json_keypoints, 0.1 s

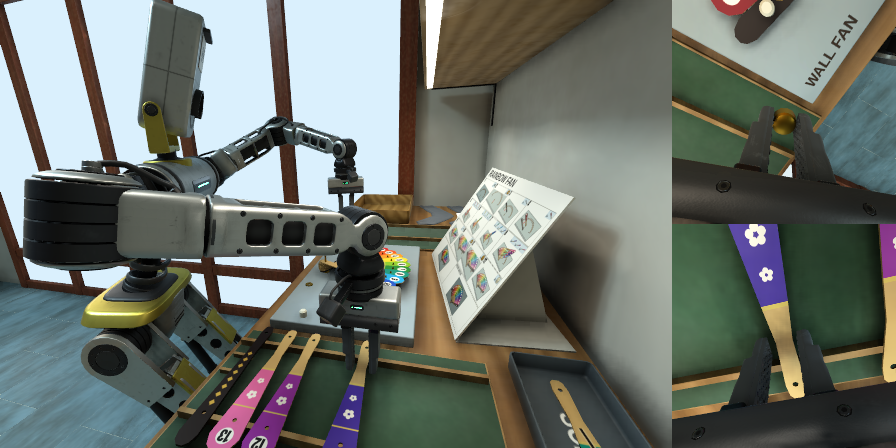R 442 -383 854, 0 0 -100, -94 33 0, 24. L 482 198 938, 0 0 -100, -100 6 0, 20. Base. Camera 389 -778 1186, 6 96 -27, 100 -7 -4
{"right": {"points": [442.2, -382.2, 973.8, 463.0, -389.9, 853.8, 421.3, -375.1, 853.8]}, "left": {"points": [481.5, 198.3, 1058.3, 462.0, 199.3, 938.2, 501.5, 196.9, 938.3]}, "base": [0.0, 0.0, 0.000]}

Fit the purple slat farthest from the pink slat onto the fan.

{"right": {"points": [442.3, -382.0, 972.4, 463.2, -389.6, 852.4, 421.5, -374.9, 852.4]}, "left": {"points": [481.3, 198.5, 1058.5, 471.4, 198.9, 938.5, 491.8, 197.6, 938.5]}, "base": [-0.2, 0.0, 0.000]}
